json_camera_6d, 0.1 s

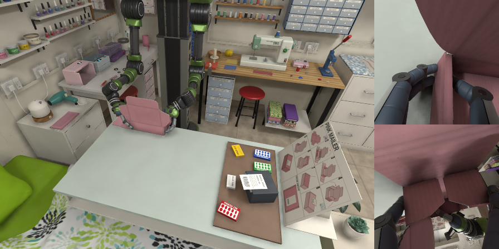R -321 -31 1311, 74 59 34, 28 -72 64, 126, tips 0 -60 149, 12 89 139, -12 93 137. L -129 34 1257, -31 95 -7, -95 -30 8, 4, tips 0 15 141, 12 -5 145, -12 -8 143. Base. Camera 1156, 2 -78 -63
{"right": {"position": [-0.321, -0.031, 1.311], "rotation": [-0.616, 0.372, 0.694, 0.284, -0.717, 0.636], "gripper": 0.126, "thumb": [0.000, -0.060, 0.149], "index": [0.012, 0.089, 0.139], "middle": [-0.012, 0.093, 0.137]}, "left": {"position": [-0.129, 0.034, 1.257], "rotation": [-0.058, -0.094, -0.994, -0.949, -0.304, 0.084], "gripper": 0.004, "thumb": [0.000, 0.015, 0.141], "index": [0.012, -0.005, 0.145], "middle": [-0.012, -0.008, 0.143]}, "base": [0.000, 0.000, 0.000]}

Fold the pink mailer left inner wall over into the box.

{"right": {"position": [-0.319, -0.028, 1.314], "rotation": [-0.618, 0.374, 0.692, 0.282, -0.716, 0.639], "gripper": 0.119, "thumb": [0.000, -0.048, 0.151], "index": [0.012, 0.083, 0.143], "middle": [-0.011, 0.077, 0.146]}, "left": {"position": [-0.131, 0.033, 1.257], "rotation": [-0.003, -0.069, -0.998, -0.926, -0.377, 0.029], "gripper": 0.000, "thumb": [0.000, 0.002, 0.136], "index": [0.012, 0.017, 0.133], "middle": [-0.012, 0.008, 0.136]}, "base": [0.000, 0.000, 0.000]}
